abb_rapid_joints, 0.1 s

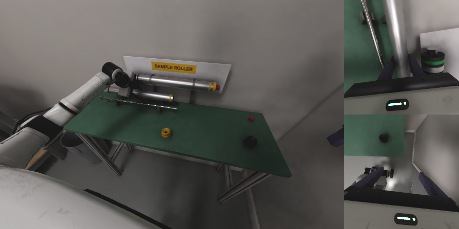R joints 111 64 -84 100 -75 113 -140, 416 -350 253, 0 0 -100, 0 -100 0, 128. L joints 46 50 -32 85 -134 73 -67, 647 427 70, 59 8 -80, 80 9 60, 47. Torso joints 358. Base. Camera 148 28 480, 67 24 -70, 34 -94 0
T_ROB_R: MoveAbsJ [111.3,64.1,-83.8,100.4,-75.3,112.9,-140.1], vmax, fine, tool0;
T_ROB_R: g_MoveTo 128.0;
T_ROB_L: MoveAbsJ [46.1,50.1,-32.1,85.1,-134.3,73.0,-66.8], vmax, fine, tool0;
T_ROB_L: g_MoveTo 47.2;
Set_torso [357.8];
Set_base [0.0,0.0,0.0];

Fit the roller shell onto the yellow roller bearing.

T_ROB_R: MoveAbsJ [111.4,64.1,-83.7,100.3,-75.2,113.1,-140.2], vmax, fine, tool0;
T_ROB_L: MoveAbsJ [45.8,54.8,-28.4,94.5,-131.0,79.9,-64.2], vmax, fine, tool0;
T_ROB_L: g_MoveTo 34.7;
Set_torso [356.2];
Set_base [-0.2,0.0,0.0];
